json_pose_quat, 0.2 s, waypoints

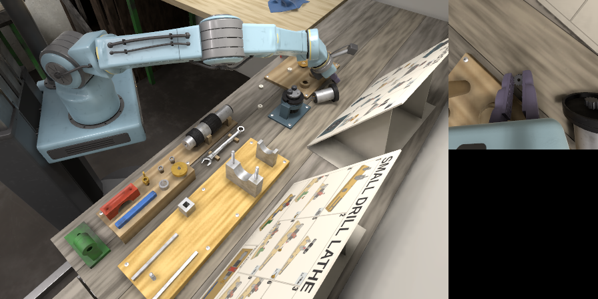R 835 -100 26, 68 -8 -73, -13 -99 0, 14. Base. Camera 254 -739 636, 17 60 -78, 95 -30 -2
{"arm": {"position": [0.835, -0.100, 0.026], "rotation": [0.022, 0.928, -0.059, 0.368], "gripper": 0.014}, "base": [0.000, 0.000, 0.000]}

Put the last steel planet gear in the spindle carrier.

{"arm": {"position": [0.778, -0.119, 0.075], "rotation": [0.049, 0.922, -0.147, 0.355], "gripper": 0.010}}
